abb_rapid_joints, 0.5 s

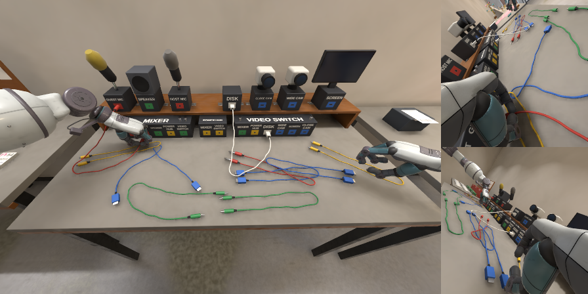R joints 126 101 -108 106 158 -46 -89, 567 -503 65, 30 40 -87, 52 69 50, 9, tips 24 37 133, 26 80 136, 9 54 93. L joints 120 69 -96 97 117 -54 -66, 725 358 16, 13 2 -99, -18 98 0, 0, tips 24 -48 132, 28 -68 134, 9 -55 79. Torso joints 327. Base. Head 0 45. Camera 248 0 479, 71 0 -71, 0 -100 0
T_ROB_R: MoveAbsJ [125.7,101.4,-107.8,105.9,157.8,-45.6,-89.0], vmax, fine, tool0;
T_ROB_R: g_MoveTo 9.2;
T_ROB_R: Set_thumb [23.9,37.2,133.2];
T_ROB_R: Set_index [25.9,79.6,135.5];
T_ROB_R: Set_middle [8.5,54.0,93.0];
T_ROB_L: MoveAbsJ [119.6,68.8,-95.6,96.7,117.3,-54.5,-66.1], vmax, fine, tool0;
T_ROB_L: g_MoveTo 0.0;
T_ROB_L: Set_thumb [24.2,-47.8,131.9];
T_ROB_L: Set_index [27.9,-68.3,134.2];
T_ROB_L: Set_middle [8.7,-55.4,79.3];
Set_torso [326.8];
Set_base [0.0,0.0,0.0];
Set_head [0.0,45.0];

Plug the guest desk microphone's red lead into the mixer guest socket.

T_ROB_R: MoveAbsJ [125.7,101.4,-107.8,105.9,157.9,-45.7,-89.1], vmax, fine, tool0;
T_ROB_R: g_MoveTo 9.4;
T_ROB_R: Set_thumb [23.9,37.0,133.3];
T_ROB_R: Set_index [25.8,79.6,135.5];
T_ROB_R: Set_middle [8.5,53.9,93.0];
T_ROB_L: MoveAbsJ [119.9,68.4,-95.2,96.5,117.1,-54.9,-65.5], vmax, fine, tool0;
T_ROB_L: Set_thumb [24.9,-53.6,128.9];
T_ROB_L: Set_index [28.0,-62.8,131.5];
T_ROB_L: Set_middle [8.7,-55.4,79.2];
Set_base [-0.1,0.0,0.0];
